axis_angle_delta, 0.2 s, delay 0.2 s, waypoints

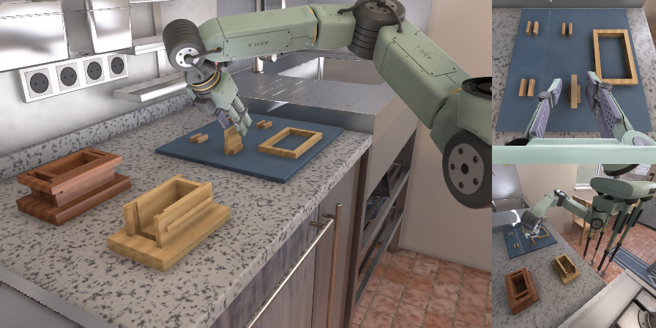R 746 -142 80, 0 -64 -77, -100 1 0, 42. Base. Camera 254 624 375, 47 -79 -40, -86 -51 -1

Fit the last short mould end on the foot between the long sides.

position: 0.0 0.0 -0.2; rotation: 0.25 0.52 0.82 0.6; gripper: 0.2
base: 0.0 0.0 0.0
